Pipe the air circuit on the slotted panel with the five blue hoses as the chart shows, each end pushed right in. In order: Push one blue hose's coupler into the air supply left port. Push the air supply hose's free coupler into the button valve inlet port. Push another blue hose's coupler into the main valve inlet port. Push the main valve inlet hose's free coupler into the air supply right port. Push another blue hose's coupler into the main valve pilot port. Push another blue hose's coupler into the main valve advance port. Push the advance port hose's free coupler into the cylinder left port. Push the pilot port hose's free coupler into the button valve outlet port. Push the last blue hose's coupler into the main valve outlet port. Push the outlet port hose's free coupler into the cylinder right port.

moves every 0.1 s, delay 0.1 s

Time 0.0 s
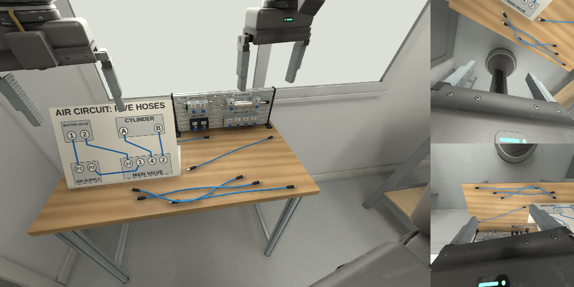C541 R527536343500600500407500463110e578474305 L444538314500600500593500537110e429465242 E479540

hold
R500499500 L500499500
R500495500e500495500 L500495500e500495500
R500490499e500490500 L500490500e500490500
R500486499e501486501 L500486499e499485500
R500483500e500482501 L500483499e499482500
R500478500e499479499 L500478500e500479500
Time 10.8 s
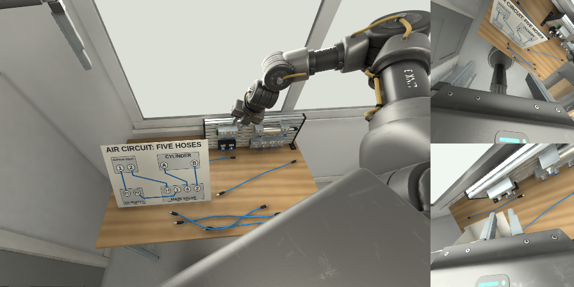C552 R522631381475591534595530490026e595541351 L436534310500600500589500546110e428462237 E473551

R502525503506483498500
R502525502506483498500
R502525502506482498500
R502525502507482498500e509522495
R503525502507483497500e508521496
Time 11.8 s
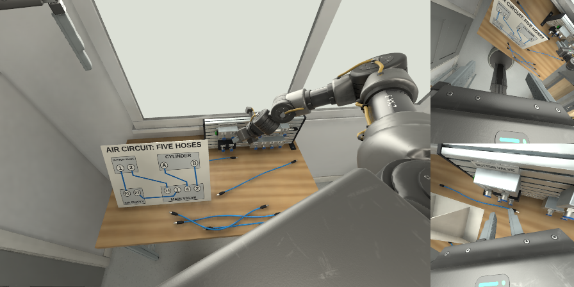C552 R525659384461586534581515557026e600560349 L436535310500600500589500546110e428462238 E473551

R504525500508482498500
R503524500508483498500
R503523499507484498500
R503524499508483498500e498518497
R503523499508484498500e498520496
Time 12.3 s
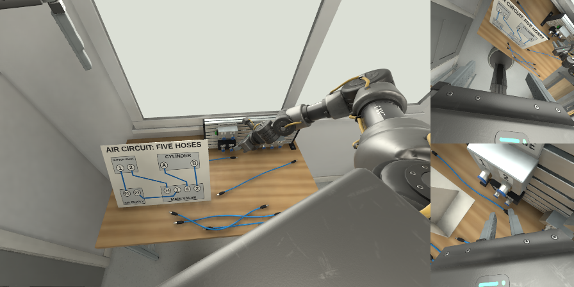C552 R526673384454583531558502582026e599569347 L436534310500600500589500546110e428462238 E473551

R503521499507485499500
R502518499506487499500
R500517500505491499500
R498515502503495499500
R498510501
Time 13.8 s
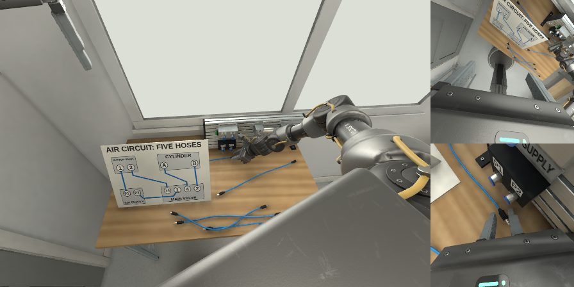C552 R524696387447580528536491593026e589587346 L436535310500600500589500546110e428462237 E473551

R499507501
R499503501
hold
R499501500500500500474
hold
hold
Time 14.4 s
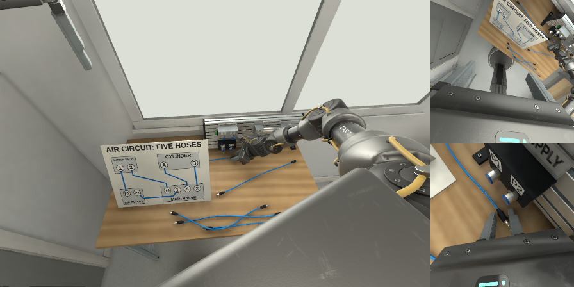C552 R523699388448580528536491593025e586590346 L436535310500600500589500546110e428462238 E473551

hold
hold
hold
R506496496
R514491491499499500500
R521487487498498500500
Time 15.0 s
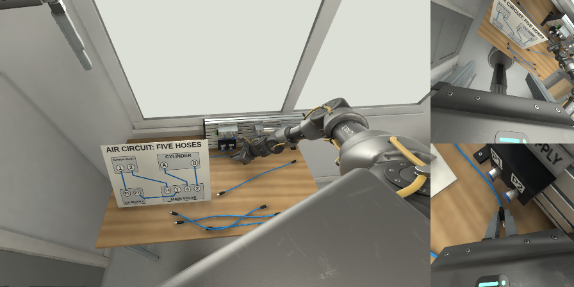C552 R525698386448581528536491593012e588589346 L436535310500600500589500546110e428462237 E473551

R527486482498498499500
R534490477498498499500
R539495474498497500500
R542498471498497500500
R544499470499497500500
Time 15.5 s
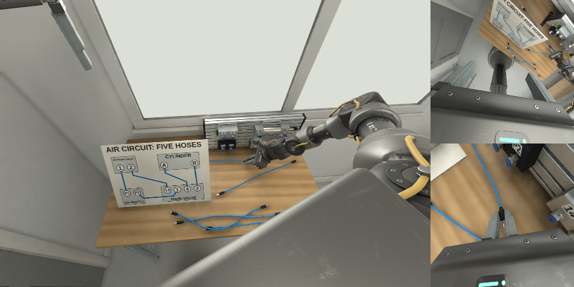C552 R543693375448582523532494595012e603581342 L436535310500600500589500546110e428462238 E473551

R545499470499497500500
R544499470498497500500e530492478
R543500470498497500500e529494476
R545499470498496500500
R544499471499496500500
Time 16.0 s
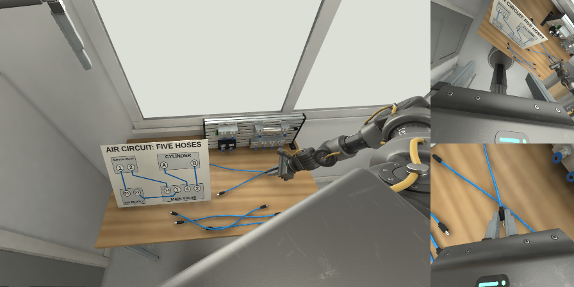C552 R567692359447583517527497596012e620576330 L436534310500600500589500546110e428462238 E473551

R544500470499497500500
R543500470498497500500
R543499471498497500500
R540501473498497500500
R536505476
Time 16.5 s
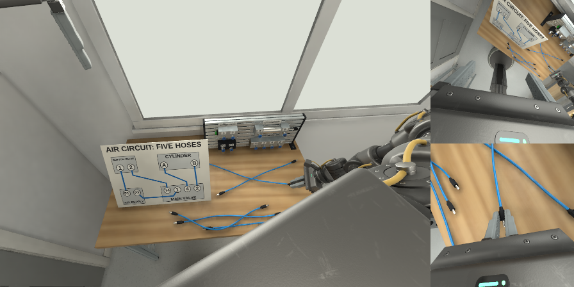C552 R592692343446583512520499598012e630571320 L436534310500600500589500546110e428462238 E473551

R528511481500499499500
R520514486
R513513491
R509509494
R504505497
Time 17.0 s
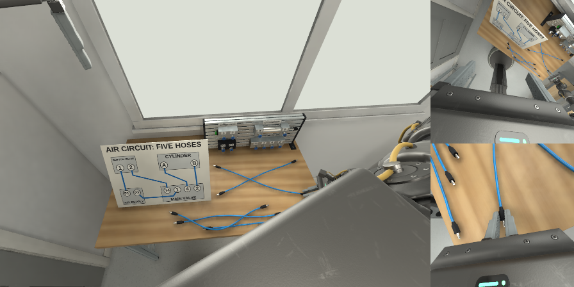C552 R604698334446584510519500598012e631576317 L436534310500600500589500546110e428462237 E473551

R501501499
hold
hold
R500500500500500500514
hold
hold
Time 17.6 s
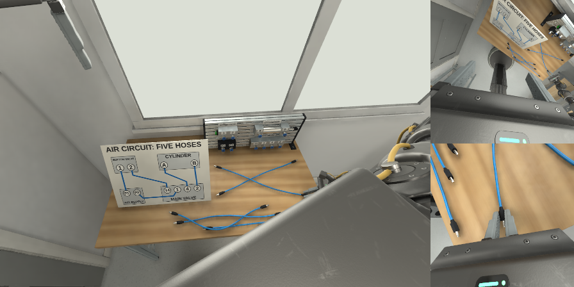C552 R605699334447584511519500598013e631577317 L436534310500600500589500546110e428462238 E473551

hold
R499498500
R499490500
R498482500
R490478504500500501500
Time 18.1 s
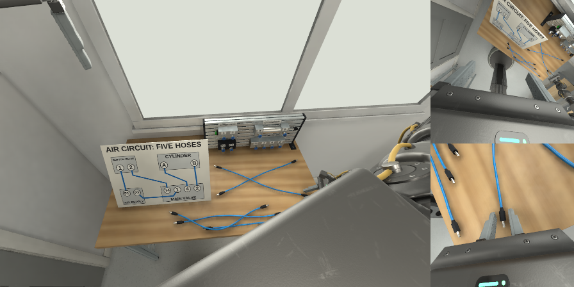C552 R604697334446584511519500598026e631575317 L436534310500600500589500546110e428462237 E473551

R478479509499501501504
R466487514499502501500
R456496518500502502500
R451500520500502502500
R451499520500502501500
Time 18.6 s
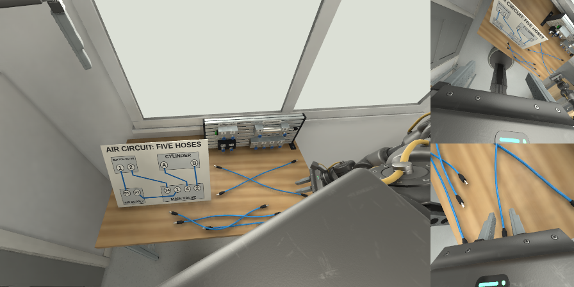C552 R590689340445583512521500598030e633568318 L436534310500600500589500546110e428462238 E473551

R453499519500502501500
R453498519500502501500
R451497519500502501500
R451497518500502501500
R452497518500502501500
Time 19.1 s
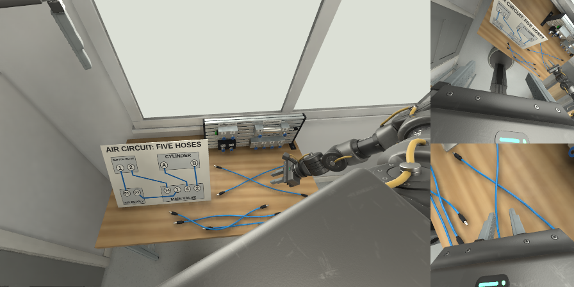C552 R564688351444581514525501597030e625574326 L436534310500600500589500546110e428462238 E473551

R452497519500502500500
R452497518500503500500
R451496517e472509520
R451495517500502500500e470509520
R452495518501503500500e469509519
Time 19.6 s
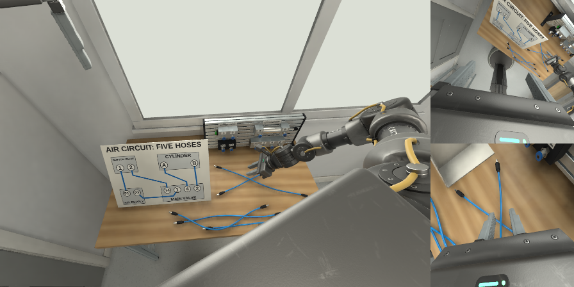C552 R537687360443581516529502596030e612580335 L436534310500600500589500546110e428462238 E473551

R452496517501503500500
R452495516
R458496514500502500500
R465498511501502500500
R475502508501502500500
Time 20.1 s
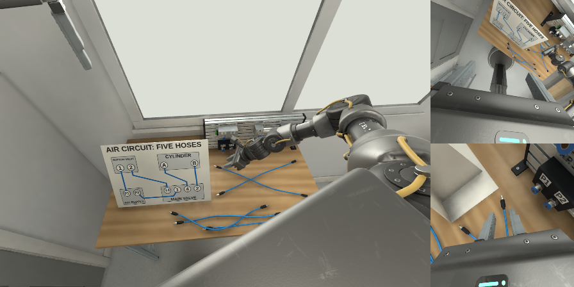C552 R511685369444581519533501594030e595585344 L436534310500600500589500546110e428462237 E473551

R486507504
R494506502
hold
hold
hold
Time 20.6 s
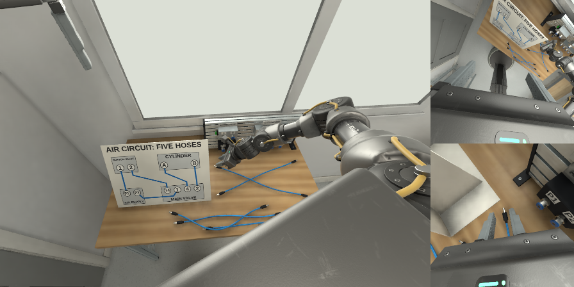C552 R504686372444581520535500594030e588588346 L436534310500600500589500546110e428462238 E473551

R500507500500500500497
R499515500500499499497
R499520500
R500521501500499500500
R500519501
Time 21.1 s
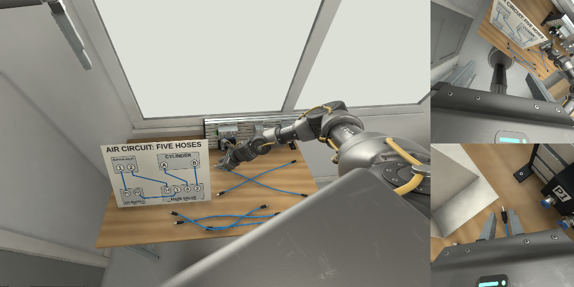C552 R503693372445581520534500594027e585591346 L436534310500600500589500546110e428462238 E473551

R501515499
R500510499
R500507500
R500504500
R500502500500500500473
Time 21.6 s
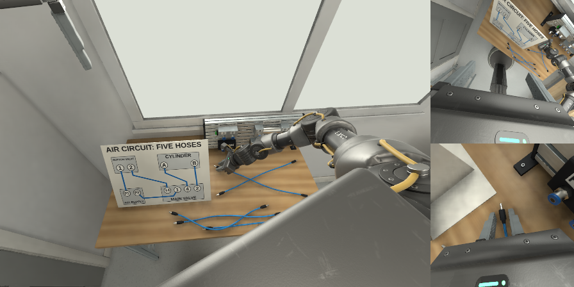C552 R504699372444581520534500594027e582596344 L436534310500600500589500546110e428462238 E473551

hold
hold
hold
hold
hold
R499494500
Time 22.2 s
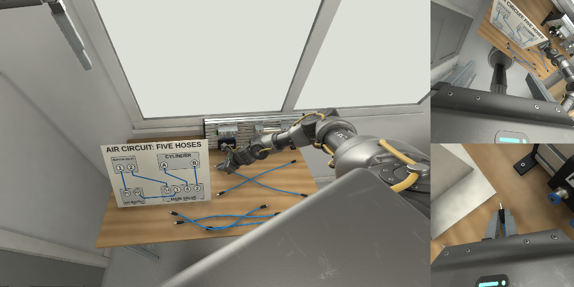C552 R504699372444581520534500594012e582596344 L436534310500600500589500546110e428462238 E473551

R499485501
R500479502500503499500
R502480501500507499500
R503485502500511500500
R504493503499515500500
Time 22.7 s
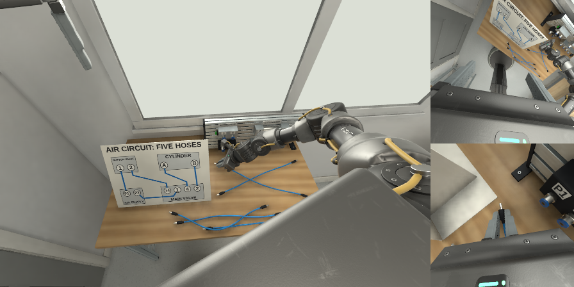C552 R504692372446581523538500592012e586592345 L436534310500600500589500546110e428462237 E473551

R504496503499517499500e501500500
R504496504500517499500e499500500
R504496505500517499500
R504496504500517500500
R504496503500517500500
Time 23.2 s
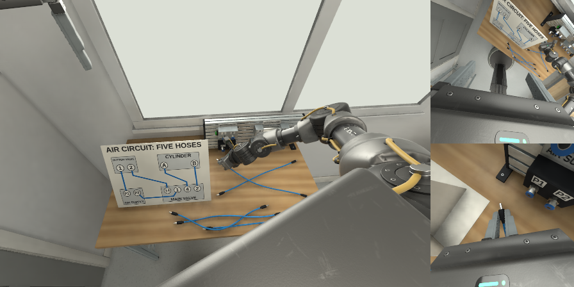C552 R506689374456582537565500576012e587592344 L436535310500600500589500546110e428462237 E473551

R504496502500518500500
R505496502500518499500
R504495503500517499500
R504496503500517500500
R505497502500518500500
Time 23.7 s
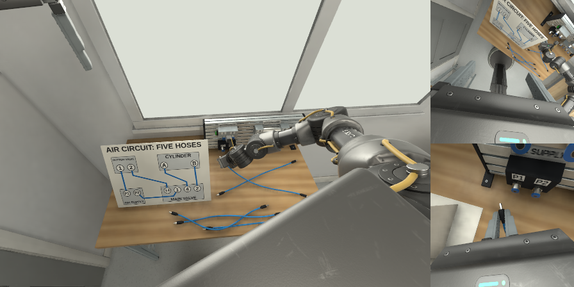C552 R509687376471582549586500551012e586594344 L436535310500600500589500546110e428462238 E473551

R504496502501518500500
R503495502501517500500
R502497501501515499500
R502498502501514499500
R501502505501511500500
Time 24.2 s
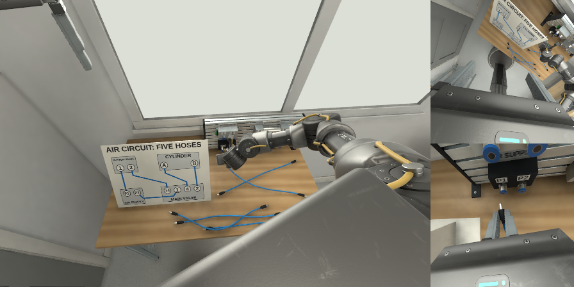C552 R511685377488582556598500521012e581599343 L436535310500600500589500546110e428462238 E473551

R500506508501508500500
R499507509
R500506509500501500500
R500504505
hold
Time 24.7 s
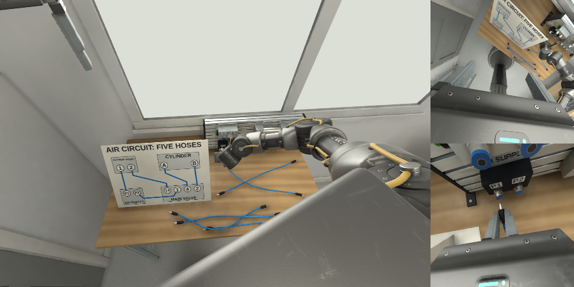C552 R511687381495581558600500509012e577602342 L436535310500600500589500546110e428462238 E473551

hold
R500499500
hold
R500500503
R500501505501501500500
R499501505
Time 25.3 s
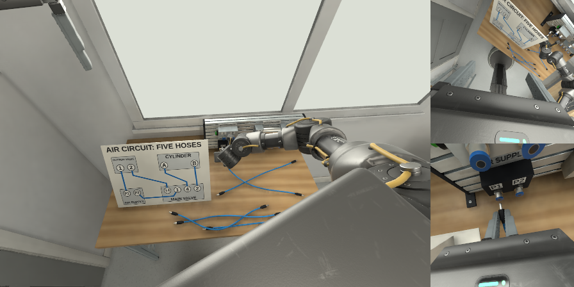C552 R511688382495581558600500509012e577602342 L436535310500600500589500546110e428462238 E473551

R499500504500500500508
R500499505
R500499506
R500500507
R499500509
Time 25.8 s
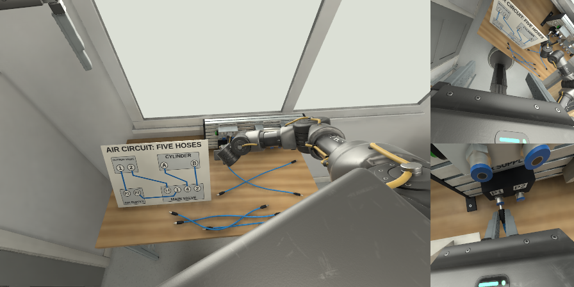C552 R511688385495581559600500508013e576602342 L436535310500600500589500546110e428462238 E473551

R499500511
R499500511
R499500510
hold
hold
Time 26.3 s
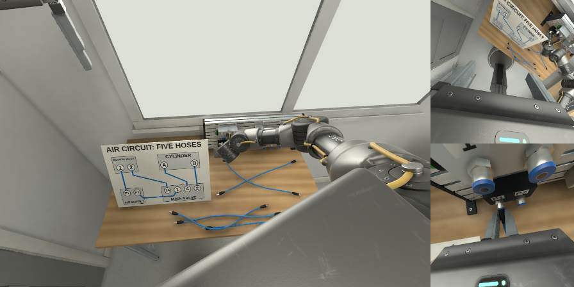C552 R510688388495581558600499509013e574602344 L436535311500600500589500546110e428462238 E473551

hold
R500499503e500497503
R500499500
R500499498
R500499497
hold
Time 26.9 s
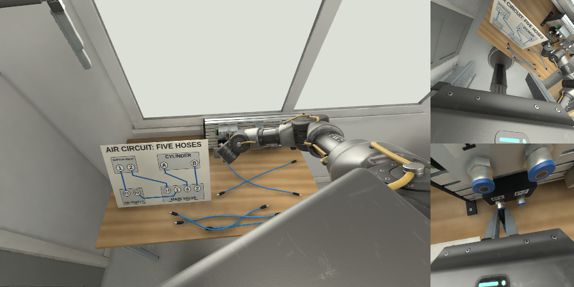C552 R511688387495581559600500508013e575601343 L436534310500600500589500546110e428462237 E473551

hold
R500499497500500500514
R500499497500500500513
hold
R500499498
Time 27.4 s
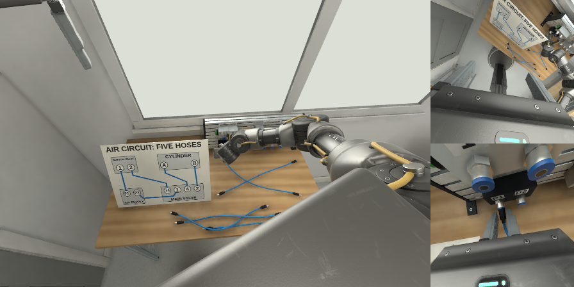C552 R510688387495581559600500508025e575601343 L436534310500600500589500546110e428462237 E473551

hold
hold
R500495498
R500486495
R506479492499502501500
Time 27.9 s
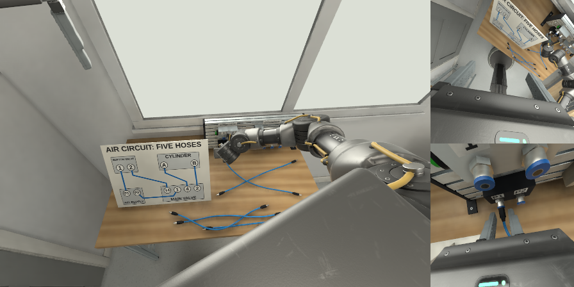C552 R511686386495581559600500508026e575600343 L436534310500600500589500546110e428462237 E473551

R515477489498507503500
R523481488498511504504
R530489489497515505500
R533495489496517506500
R534499488495518505500
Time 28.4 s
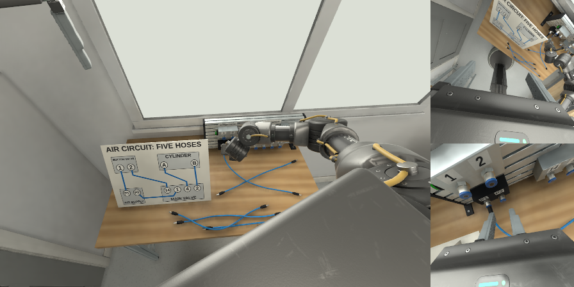C552 R522676381500583556599507489030e584600341 L436534310500600500589500546110e428462238 E473551

R533501487495518504500
R532501486496518504500
R531502485496518504500
R531504485496518504500e512496496
R531505485496518503500e511490501
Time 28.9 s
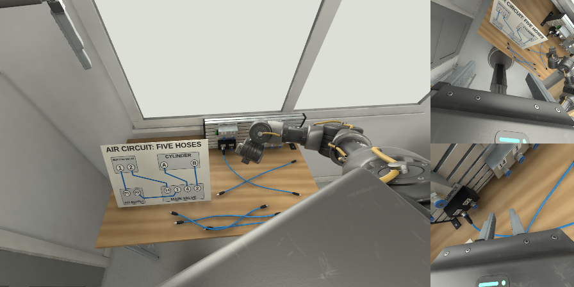C552 R539677373509588547589514457030e593602336 L436534310500600500589500546110e428462238 E473551

R530506485495518503500e510486503
R529506485496518503500e510485504
R529506483496518503500e511484504
R528505483496518503500e510483504
R528505483496518502500e510484503
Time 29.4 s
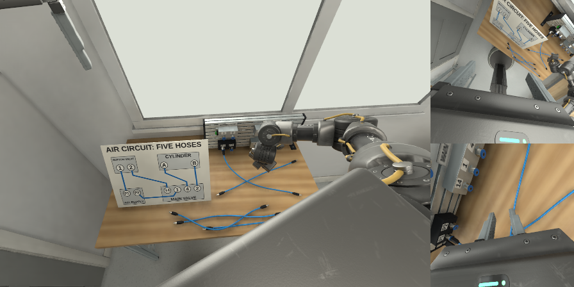C552 R556680364518592536568514429030e600594337 L436534310500600500589500546110e428462238 E473551

R528505483496518502500e511487500
R527504482496518502500
R526504482496518502500e512491496
R526504481496518501500e511490497
R525503482496518501500e511492496
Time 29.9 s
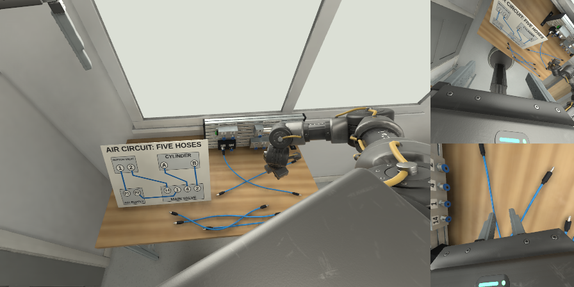C552 R571683355525594522539511409030e606588336 L436534310500600500589500546110e428462238 E473551

R524502482496518501500
R524502481497518501500
R524502481497518500500
R524502481496518500500
R523501481496518500500
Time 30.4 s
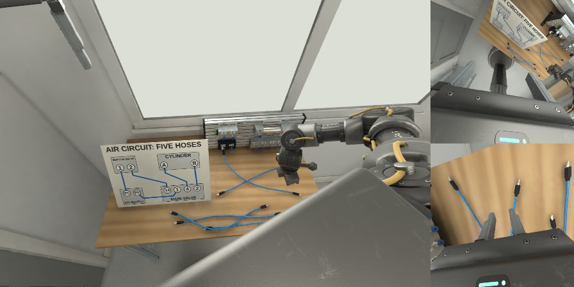C552 R584684345528596507506505400030e614584333 L436534310500600500589500546110e428462238 E473551

R522501482497518500500
R519501484497515500500
R515504487498512500500
R509509492499508500500
R505509496499504500500
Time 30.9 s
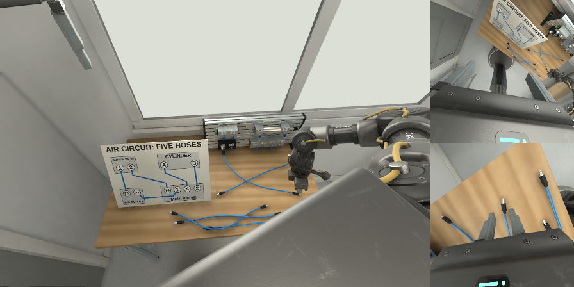C552 R594685337529596494477501403030e620581328 L436534310500600500589500546110e428462238 E473551

hold
hold
hold
hold
R501507499500501500500
R501515499500502500500
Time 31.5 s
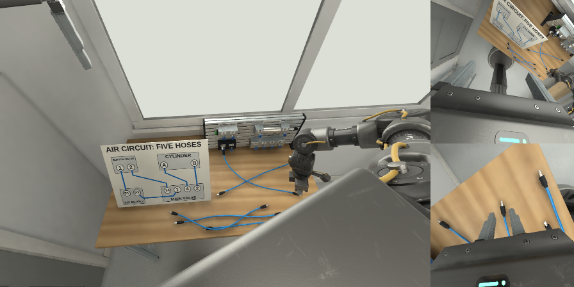C552 R595687336528596493475500403030e620582328 L436534310500600500589500546110e428462238 E473551

R501519500500502500500
R500519501500502499500
R500517500
R500514499
R500510499
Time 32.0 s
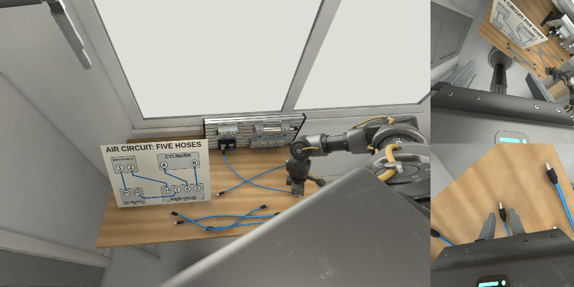C552 R595697336529595491472500404030e617587328 L436534310500600500589500546110e428462237 E473551

R500507500
R500504500
hold
hold
R500501500500500500470
hold
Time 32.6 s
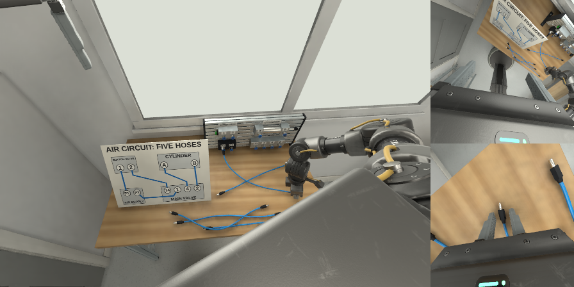C552 R596700336529595492472500404030e616589328 L436534310500600500589500546110e428462238 E473551

hold
hold
hold
hold
hold
hold
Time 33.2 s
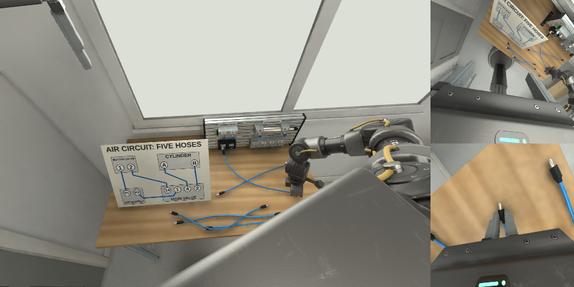C552 R595700336529595491472500404012e616589328 L436534310500600500589500546110e428462238 E473551

R501491501
R500482501501499500500
R494478503500496501500
R489479507500492501500
R482483512500488501500
R477489515500484501500e489499511
